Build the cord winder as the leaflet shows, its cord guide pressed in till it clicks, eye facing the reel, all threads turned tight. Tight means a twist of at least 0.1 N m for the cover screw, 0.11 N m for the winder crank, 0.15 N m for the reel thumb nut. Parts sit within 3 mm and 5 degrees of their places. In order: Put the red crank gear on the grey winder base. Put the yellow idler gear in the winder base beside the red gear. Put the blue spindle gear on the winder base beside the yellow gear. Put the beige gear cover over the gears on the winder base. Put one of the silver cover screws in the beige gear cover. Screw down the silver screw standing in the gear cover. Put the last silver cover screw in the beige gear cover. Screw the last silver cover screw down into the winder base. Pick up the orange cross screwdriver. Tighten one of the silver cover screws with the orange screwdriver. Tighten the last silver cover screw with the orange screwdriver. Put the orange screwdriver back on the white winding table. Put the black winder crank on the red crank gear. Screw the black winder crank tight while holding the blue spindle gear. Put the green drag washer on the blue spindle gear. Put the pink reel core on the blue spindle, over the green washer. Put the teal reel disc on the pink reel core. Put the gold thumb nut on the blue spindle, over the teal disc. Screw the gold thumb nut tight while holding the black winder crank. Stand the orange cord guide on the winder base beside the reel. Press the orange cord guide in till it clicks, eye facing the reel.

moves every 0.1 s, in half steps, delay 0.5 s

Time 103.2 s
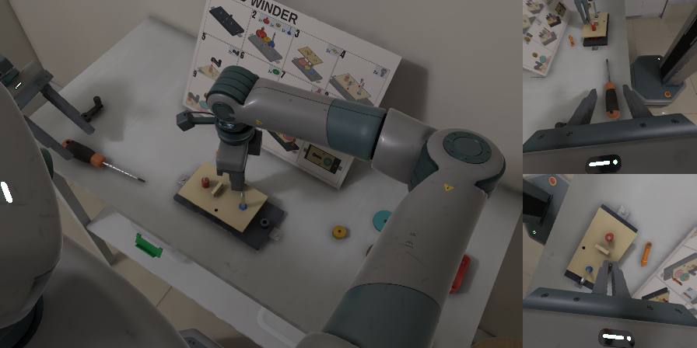C557 R491702372500600500514500599009e565626331 L408698392563572471459500409062e310610361

R500498497500412500500
R500498497500376500500e497474507
R500498497500358500500
R502496499500352500500
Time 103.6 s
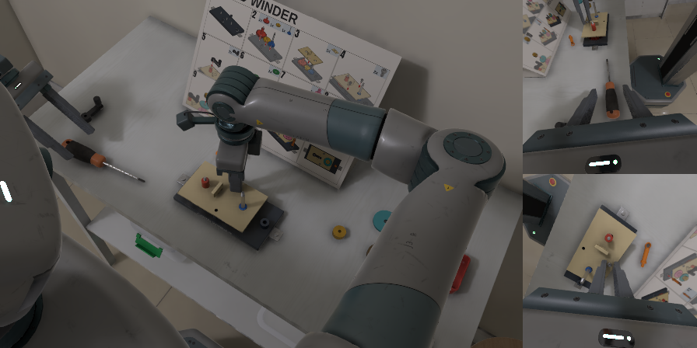C557 R491702372500600500513500599017e565626331 L408698392563572471459500409062e310610361

R500498497500350500500
R500498497500348500500
R500498497500348500500
R500498497500348500500
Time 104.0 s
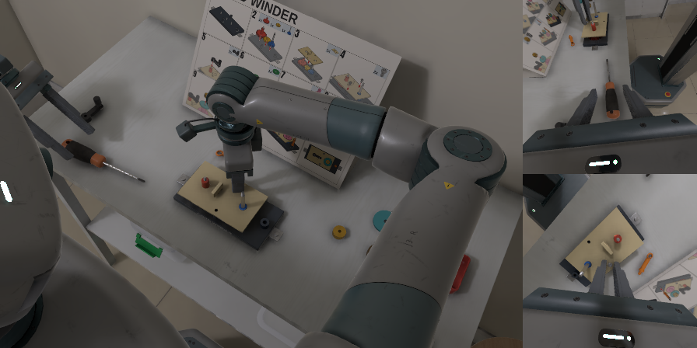C557 R491702372500600500459500591017e565623332 L408698392563572471459500409062e310610361

R499498498501350502500e498476504
R500498497501350502500
R502496499500348500500
R500496497500348500500
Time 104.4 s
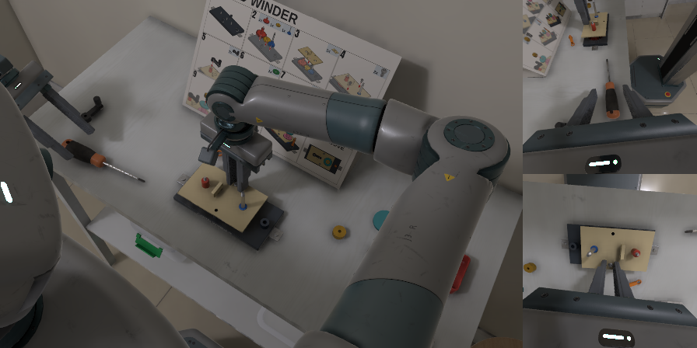C557 R491702372501600500409501542017e564620332 L408698392563572471459500409062e310610361

R500498497500348500500
R500498497500350500500
R500498497500350500500
R500498497500348500500
